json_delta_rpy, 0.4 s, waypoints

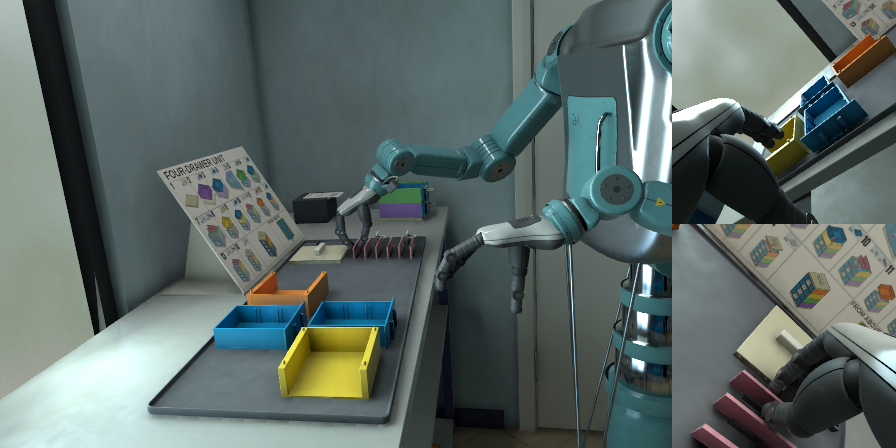R 567 -249 833, 0 0 -100, 98 -20 0, 9, tips 15 35 124, 21 59 126, 4 59 125. L 388 243 883, 42 0 -91, -91 0 -42, 96, tips 15 12 123, 21 -106 124, 4 -106 125. Base. Camera 550 993 1184, 5 -97 -23, -100 -2 -9

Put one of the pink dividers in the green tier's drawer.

{"right": {"position": {"x": 0.3, "y": -0.5, "z": -0.2}, "grip": 0.00, "thumb": {"thumb_x": 0.0, "thumb_y": 5.0, "thumb_z": 0.0}, "index": {"index_x": 0.0, "index_y": -6.0, "index_z": 0.0}, "middle": {"middle_x": 0.0, "middle_y": -4.0, "middle_z": 0.0}}}
